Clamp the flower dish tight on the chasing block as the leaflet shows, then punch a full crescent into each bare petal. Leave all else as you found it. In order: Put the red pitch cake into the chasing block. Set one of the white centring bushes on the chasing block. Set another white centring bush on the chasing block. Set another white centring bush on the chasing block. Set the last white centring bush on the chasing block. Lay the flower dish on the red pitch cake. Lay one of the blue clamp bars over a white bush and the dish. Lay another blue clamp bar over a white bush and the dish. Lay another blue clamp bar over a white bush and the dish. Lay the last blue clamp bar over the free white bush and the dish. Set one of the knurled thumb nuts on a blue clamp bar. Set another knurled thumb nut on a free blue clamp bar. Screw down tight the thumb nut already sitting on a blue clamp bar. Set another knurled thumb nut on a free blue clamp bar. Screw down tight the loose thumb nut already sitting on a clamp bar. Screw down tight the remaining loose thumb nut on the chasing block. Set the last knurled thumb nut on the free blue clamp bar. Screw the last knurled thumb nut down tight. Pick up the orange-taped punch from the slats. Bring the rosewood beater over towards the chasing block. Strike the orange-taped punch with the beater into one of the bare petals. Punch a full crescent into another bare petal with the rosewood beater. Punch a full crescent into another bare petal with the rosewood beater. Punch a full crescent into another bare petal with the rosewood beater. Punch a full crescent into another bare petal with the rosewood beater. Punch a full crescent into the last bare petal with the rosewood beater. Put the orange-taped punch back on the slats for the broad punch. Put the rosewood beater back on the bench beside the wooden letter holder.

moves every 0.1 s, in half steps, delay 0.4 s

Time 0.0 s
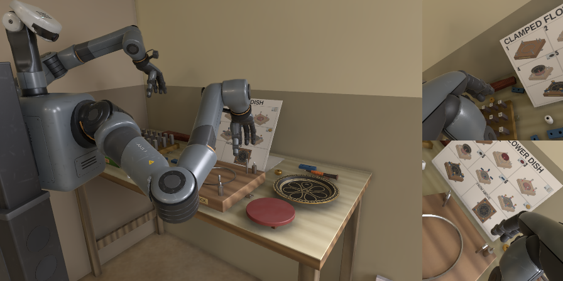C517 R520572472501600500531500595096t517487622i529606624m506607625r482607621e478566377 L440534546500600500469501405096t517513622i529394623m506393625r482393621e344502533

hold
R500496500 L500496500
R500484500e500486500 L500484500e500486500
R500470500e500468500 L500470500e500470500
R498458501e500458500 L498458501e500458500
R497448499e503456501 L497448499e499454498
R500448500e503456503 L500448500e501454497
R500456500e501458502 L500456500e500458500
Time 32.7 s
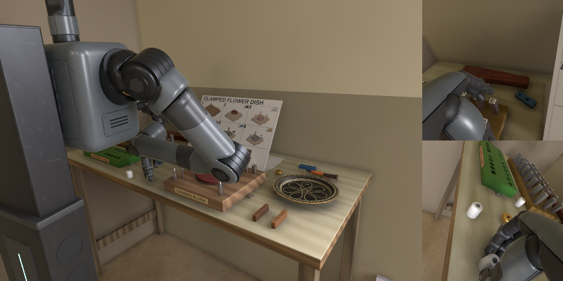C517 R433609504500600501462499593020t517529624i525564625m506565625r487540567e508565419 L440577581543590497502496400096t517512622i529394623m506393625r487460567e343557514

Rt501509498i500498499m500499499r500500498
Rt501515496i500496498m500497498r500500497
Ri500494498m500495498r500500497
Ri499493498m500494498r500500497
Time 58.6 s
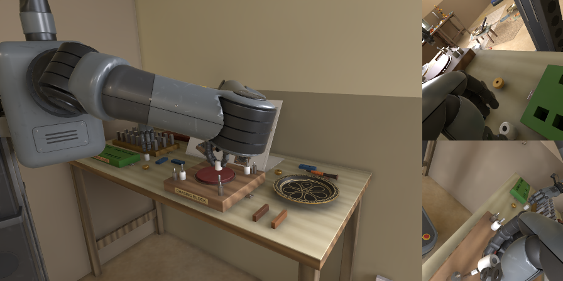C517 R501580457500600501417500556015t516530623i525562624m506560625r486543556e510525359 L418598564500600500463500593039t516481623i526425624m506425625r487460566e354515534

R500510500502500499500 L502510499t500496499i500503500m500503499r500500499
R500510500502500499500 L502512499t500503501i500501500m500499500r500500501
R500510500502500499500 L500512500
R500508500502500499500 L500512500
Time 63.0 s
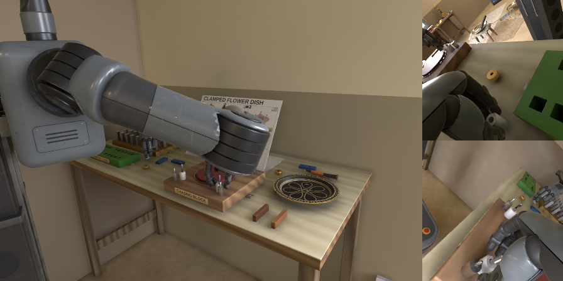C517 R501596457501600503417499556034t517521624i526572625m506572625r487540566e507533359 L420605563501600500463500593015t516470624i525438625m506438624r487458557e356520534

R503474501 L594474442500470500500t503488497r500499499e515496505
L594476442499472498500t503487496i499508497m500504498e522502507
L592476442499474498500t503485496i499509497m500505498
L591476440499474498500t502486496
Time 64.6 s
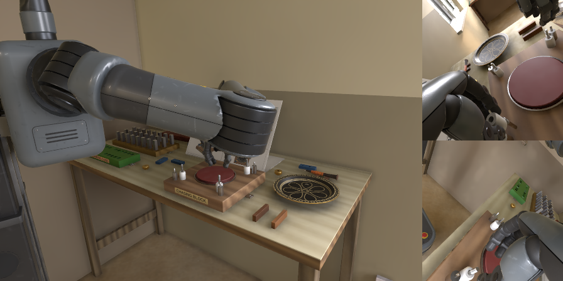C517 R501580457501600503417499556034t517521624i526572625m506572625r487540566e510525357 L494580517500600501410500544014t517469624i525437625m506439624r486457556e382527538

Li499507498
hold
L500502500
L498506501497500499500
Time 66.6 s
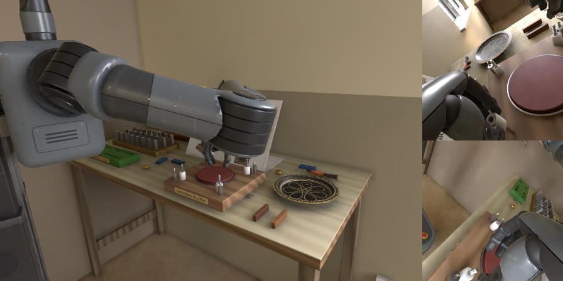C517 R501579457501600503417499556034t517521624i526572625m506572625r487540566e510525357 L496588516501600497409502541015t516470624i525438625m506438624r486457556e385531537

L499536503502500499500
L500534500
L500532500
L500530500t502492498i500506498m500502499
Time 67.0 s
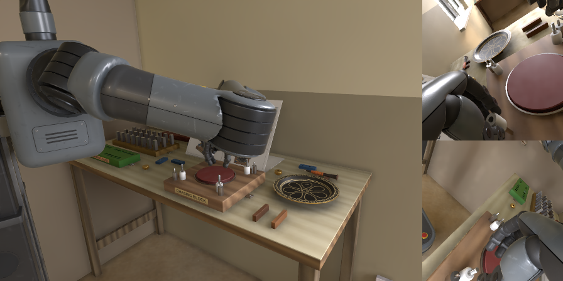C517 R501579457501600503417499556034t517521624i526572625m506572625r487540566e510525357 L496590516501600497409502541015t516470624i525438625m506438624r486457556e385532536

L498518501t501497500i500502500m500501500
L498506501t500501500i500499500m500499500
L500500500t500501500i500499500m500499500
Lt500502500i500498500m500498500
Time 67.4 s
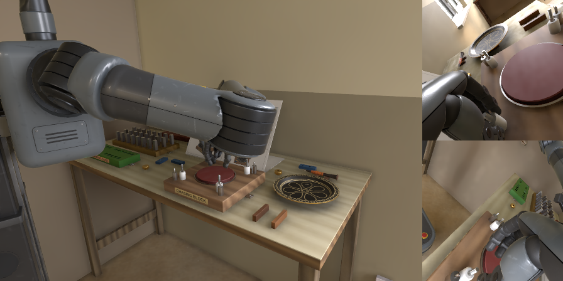C517 R501579457501600503417499556034t517521624i526572625m506572625r487540566e510525357 L496597517501600498409502541015t516470624i525438625m506438624r486457556e386535535

Lt500502500i500498500m500497500
Lt500505500i501493500m500494500r500501502
Lt500507500i501492499m500492500r500501505
Li501494499r500501505
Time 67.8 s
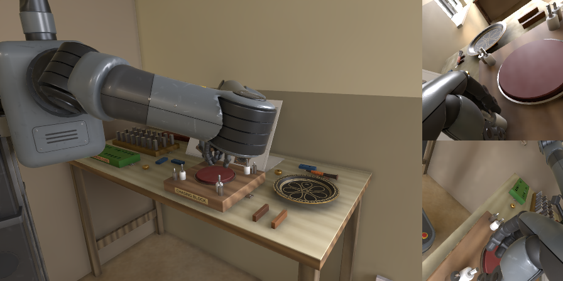C517 R501579457501600503417499556034t517521624i526572625m506572625r487540566e510525357 L496599517501600498409502541018t517471624i525436626m506437625r486457556e386536535

Lr500501505
Lr500501505
Lr500501504
Li500501500r500501503
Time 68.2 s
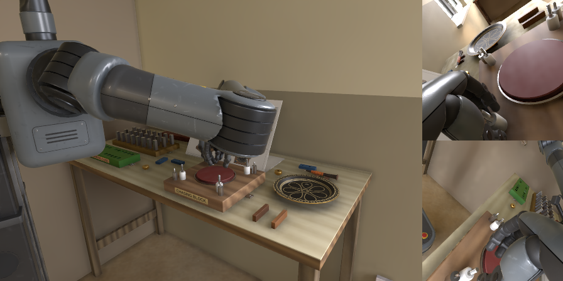C517 R501579457501600503417499556034t517521624i526572625m506572625r487540566e510525357 L496599517501600498409502541031t517477624i526429625m506430625r487458560e386536535

hold
hold
L500480500r500500501
L500460500
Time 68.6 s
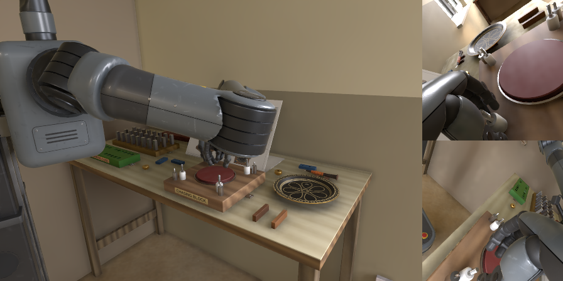C517 R501579457501600503417499556034t517521624i526572625m506572625r487540566e510525357 L496599517501600498409502541035t517479624i526427625m506428625r487459566e386536535

L500454500
L497462499
L500478500
L500492500
hold
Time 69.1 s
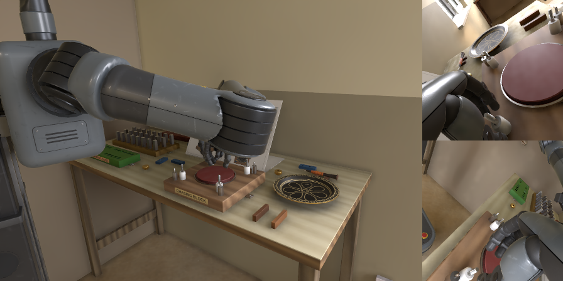C517 R501579457501600503417499556034t517521624i526572625m506572625r487540566e510525357 L496595517502600498409502541034t517479624i526428625m506428625r487460567e386534535

hold
Lt500501500i500498501m500501500
Lt500508501i501490502m500509495
Lt500520501i502478502m500524477
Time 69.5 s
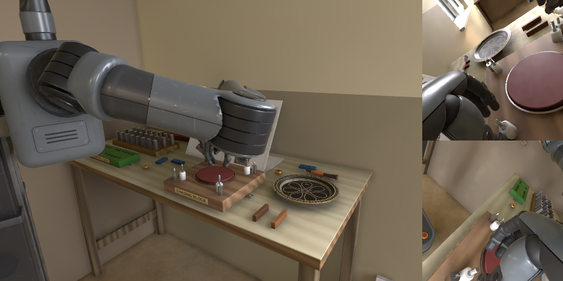C517 R501579457501600503417499556034t517521624i526572625m506572625r487540566e510525357 L496589517501600498409502541034t517479624i526428625m506428625r487460567e385532536

Lt500529499i502472499m500525463
Lt500526497i502478497m500516463
Li501488497m500506477
Lm500503490
Lm500501494
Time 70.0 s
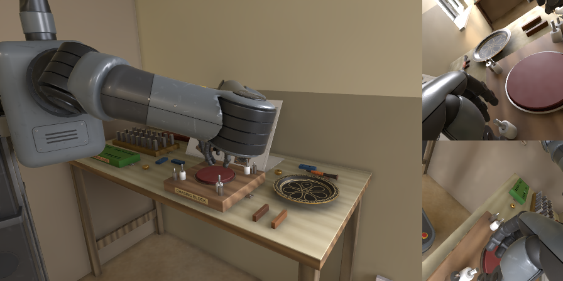C517 R501579457501600503417499556034t517521624i526572625m506572625r487540566e510525357 L496589517501600498409502541046t516492625i527412627m506446610r487460567e385532536

Lm500500495
Rt499499500i500502500
Rt499492501i501510502m500491495
Rt499480501i502521502m500476478 Lt501500500
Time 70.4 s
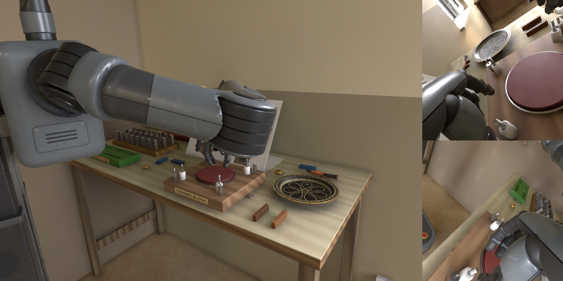C517 R501579457501600503417499556034t517521624i526572625m506572625r487540566e510525357 L496589517501600498409502541069t516512622i529395624m506457580r487460567e385532536

Rt500471499i503528499m500475463
Rt500474497i502523497m500484462
Rm500494476
Rm500497490
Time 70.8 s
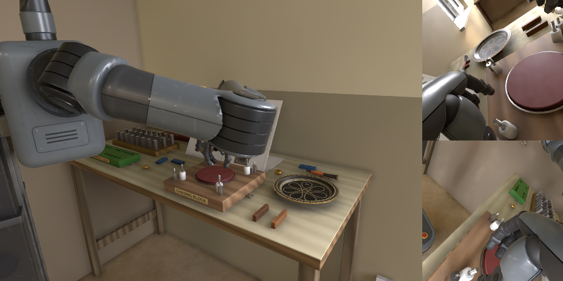C517 R501579457501600503417499556039t516517624i526578626m506567622r487540566e510525357 L496589517501600498409502541070t516513622i529395624m506456575r487460567e385532536

Rm500499494
Rt501499500m500500495
hold
R511504496501508502500t500512502i499495502 L504488499
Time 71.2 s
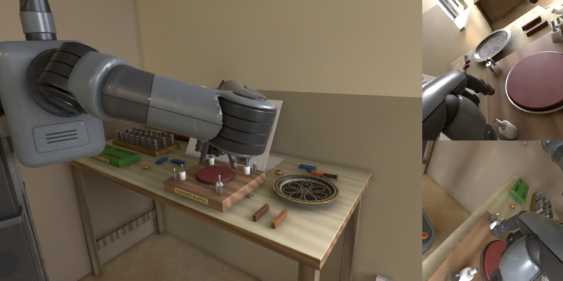C517 R501579457501600503417499556070t516489622i529605624m506544580r487540566e510525357 L496589517501600498409502541070t517513622i529395624m506456575r487460567e385532536

R539508491501526508500t500518502i499489502 L513462493
R564514484500542517500t500517501i499489501 L529450486496492499500t500492502i500505501
R581518478501552521500t500512500i499489500 L553462477487478500500t500486502i499510501
R587522476499556522500t500506500i499491500 L574480470479464501500t500486502i499511501
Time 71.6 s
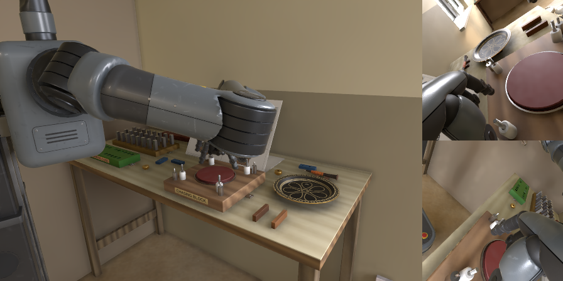C517 R501579457501600503417499556071t517487622i529606624m506544575r487540566e510525357 L496589517501600498409502541070t517513622i529395624m506456575r487460567e385532536

R591520475499558522500t500506500i499489500 L581490465473454501500t500491500i499512500
R589520475499558522500t500505500i500501500e493498479 L587494463470448500500i499511500
R587520476501560521500t500508500i501500500m500500499 L592496459470448500500i499511500
R589520475501560521500t500499500i500500499m500500501 L597498456472450499500t499497498i499504500
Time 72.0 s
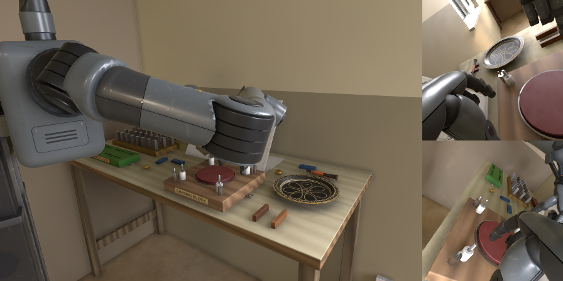C517 R515583454490599505440490579044t517507624i528591625m506544575r487540566e508526352 L504581513502600491405505531058t517504624i528403625m506456575r487460567e390532536

R588522473499558522500t500499500i500494500m500500501 L599498455472450499500t500491500i500505500
R589522475499558522500t500499500i500499500m500500501 L597500456470448500500t500497500m500500499
R587522476501558521500t500508499i499495500m500500498r500500499 L592504459470446500500i500501500
R587520476501558521500t500501500m500500499r500500501 L584510462472446499500t500498500i500501500
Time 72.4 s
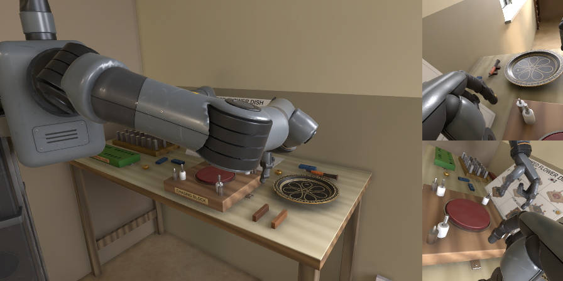C517 R534587449477597512482484597035t517514624i527588625m506544574r487540566e506527347 L523579504508595471400506493044t517497624i527416625m506456575r487460567e404539530

R586520474499560522500t500501500i500495500r500500501e505498507 L575518465474452498500
R584522475499558522500t500496500i500499500m500500501r500500501e506494511 L562538470480464498500m500500501
R584520475498558520500 L545570478491482499500t500501500i500501500
R585520477498558520500 L528586488t500496500i500506500m500500499r500500499e525508457
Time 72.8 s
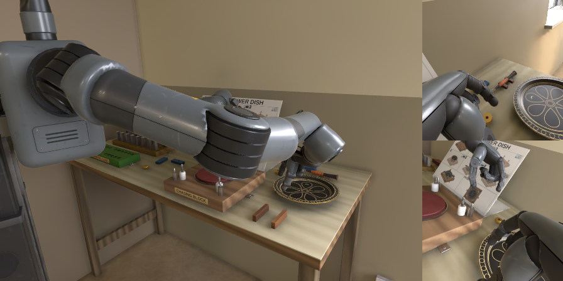C517 R553591444468592524528485595031t517516623i527582625m506544574r487540566e505529347 L544579495521587456410500456038t517493624i527419625m506456574r487460567e420546518

R583520477498558520500 L511578496t499500500i500501500m500500499r500500499e513506472
R577518479498554520500 L503556501t500498500i500501500
R564514484499546515500 L498528501i500497500m500500501r500500501
R545510489499532509500 Lt500499500r500500501
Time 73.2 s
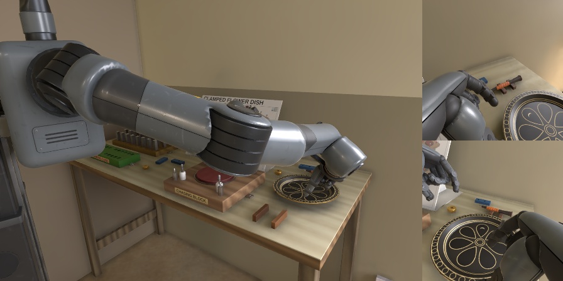C517 R572596439466586538567494574032t517513623i527580625m506544575r487540567e506529349 L557590488531582452421493439035t517490624i527420625m506456575r487460567e431549504

R520504495499514504500
hold
hold
hold
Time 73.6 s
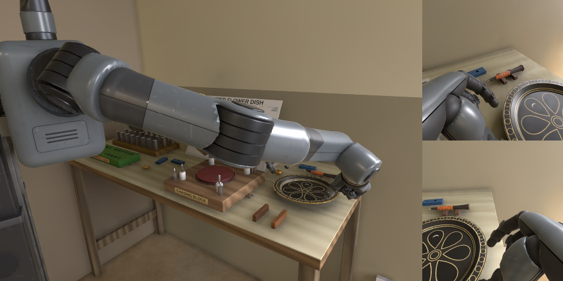C517 R587600436470582549590506544033t517513623i527580625m506544575r487540567e508529356 L558600488531582452421494438033t517488624i526421625m506456575r487460567e433550499

hold
R501514502 L499514503500498500500
R501528504 L499528503
R499532504 L499532503501498497500
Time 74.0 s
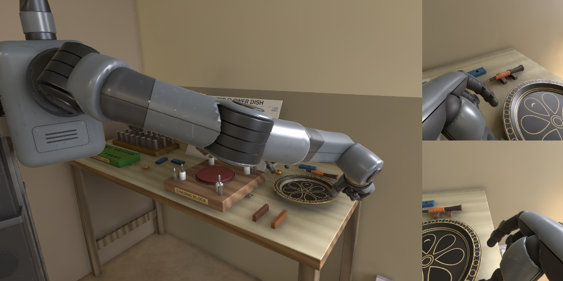C517 R589600435471581550591507541033t517513623i527580625m506544575r487540567e508529357 L558599488531582452421494438033t517488624i527420625m506456575r487460567e432551499

R501526504 L501528502
R499522503 L498526501
R498520501 L499520498
R497512503 L502514495
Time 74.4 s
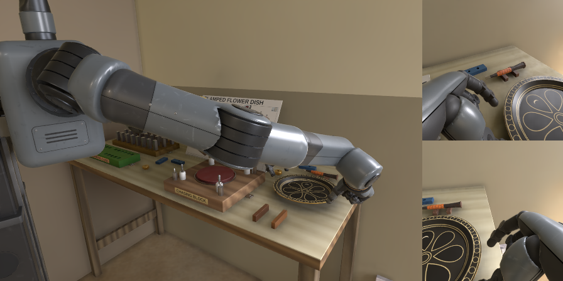C517 R589604436471582550591507541033t517513623i527580625m506544575r487540567e508531359 L558603489532582452422494438033t517488624i527420625m506456575r487460567e433551498

R493504511 L507504489
R492500513 L508500487
R492500513 L507500489
R493500511 L507498489
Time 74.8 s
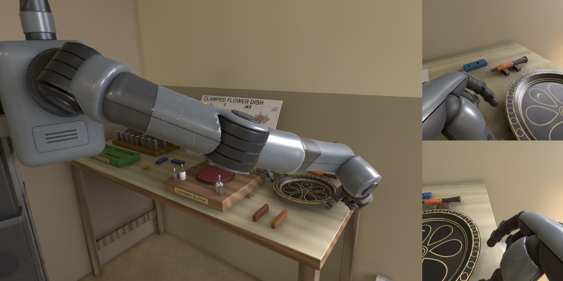C517 R589608436471582550591507541033t517513623i527580625m506544575r487540567e508534363 L558608489533582453422495437033t517488624i527420625m506456575r487460567e433552496

R495500510 L505498490
R496498508 L504498492
R494498506 L504498494
L502498495
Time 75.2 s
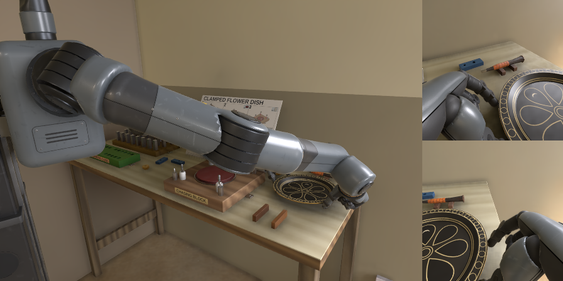C517 R587609439471582550591507541033t517513623i527580625m506544575r487540567e508534363 L559609486533582453422495437033t517488624i527420625m506456575r487460567e435552493

R498500505t502500501
Ri500499500 Lt502500500
Lt503500500
R497494503t503500500 L501494496
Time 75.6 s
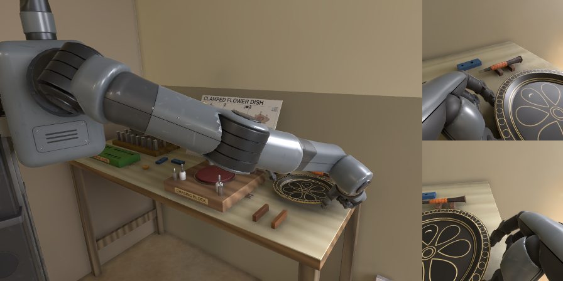C517 R587609440471582550591507541033t516513623i527581625m506544575r487540567e508534362 L560609485533582453422495437033t515488624i527420625m506456575r487460567e436551492

R497472503 L501470496
R497446503e507462470 L501442496t503499500
R495428504t503501500e510452467 L501426496
R495422504i500499500 L499422496t503499500i500501499
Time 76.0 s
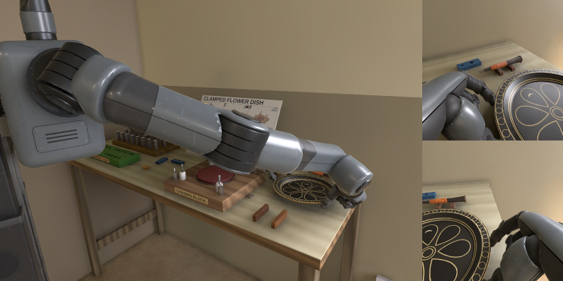C517 R587609440471582550591507541034t515512624i527580625m506544575r487540567e508534363 L560609485533582453422495437033t515488624i527420625m506456575r487460567e436551492

R489422506 L495420498e494486532
R482426508 L487424500t504500500e489488536
R465436514 L467436507500500500500
R445448524502498499500t503501500i500498500 L443450513498498501500
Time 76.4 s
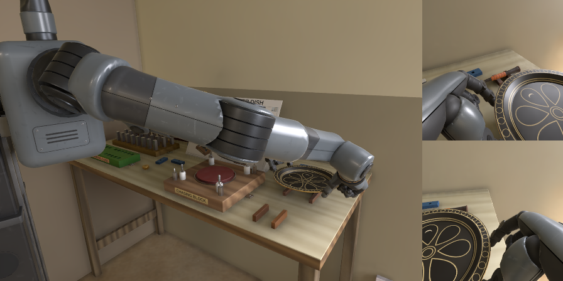C517 R586598440471582550591507541033t516512624i527581625m506544575r487540567e509528357 L560598485533582453422495437033t516487623i527419625m506456575r487460567e434551496

R422468532502496499500 L423468521
R407484537500496500500 L407484526500498500500
R401494539500496500500t503500500 L400494529500496500500i500501501
R399496539 L399496527
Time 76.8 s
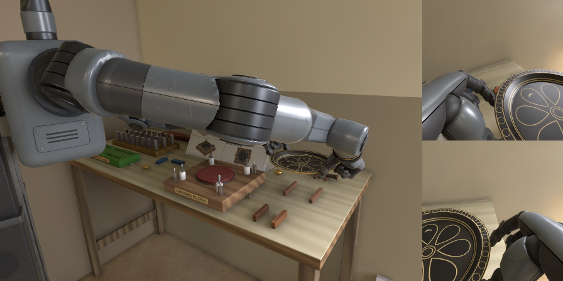C517 R582584441471582550591507541033t516512624i527581625m506544575r487540567e509518350 L555584487533582453423495437033t517488623i527420624m506456575r487460567e430550503

R401498539503496501500 L401496526500498500500e406514535
R401498539503494501500 L401498526500496500500e406506533
R401498539 L401498526
R401498539500496500500t502501500 L399498527498498501500
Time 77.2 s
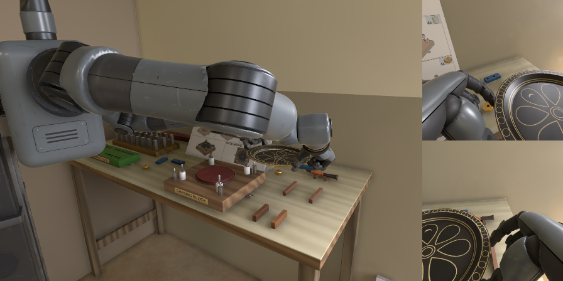C517 R563581448471582549590507543033t517513623i527580625m506544575r487540567e507514342 L535581493534582454424495435033t517488623i527420625m506456575r487460567e413556513

R401496539 L401498526498498501500
R401496539503496501500 L401498526498498501500
R403498538503496501500t501500500i500498499e496530508 L403498525500498500500t502499501
R409500536502496499500 L409500524501496502500
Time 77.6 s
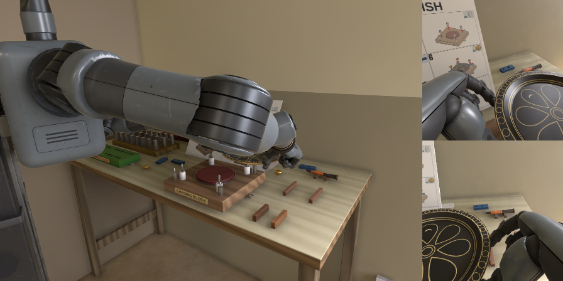C517 R543581455470582548589507545033t517512623i527580625m506544575r487540567e504518338 L514581500536582455426496433033t517488623i527420625m506456575r487460567e392558519

R426508530502496499500t501501501 L426510518
R446520521i500499500 L449522512
R469534513 L474534505
R487542507 L491540499t503499500
